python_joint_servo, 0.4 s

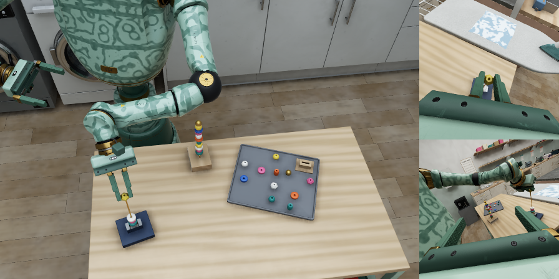R joints 23 55 -39 120 146 -49 124, 344 -83 317, 2 100 -7, 99 -3 -14, 110. L joints 68 30 -78 91 61 -113 -50, 587 218 222, 59 40 -70, 56 -83 0, 20. Torso joints 474. Base. Camera 1075 565 1204, -59 -14 -80, -23 97 0
right.servo_j([0.410, 0.954, -0.689, 2.102, 2.546, -0.863, 2.161])
right.gripper.move(0.110)
left.servo_j([1.181, 0.516, -1.367, 1.595, 1.058, -1.968, -0.871])
left.gripper.move(0.020)
torso.move(0.474)
base.move(0.000, 0.000, 0.000)

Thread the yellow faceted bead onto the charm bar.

right.servo_j([0.412, 0.952, -0.690, 2.099, 2.546, -0.865, 2.162])
left.servo_j([1.120, 0.490, -1.416, 1.505, 0.933, -1.830, -0.894])
left.gripper.move(0.015)
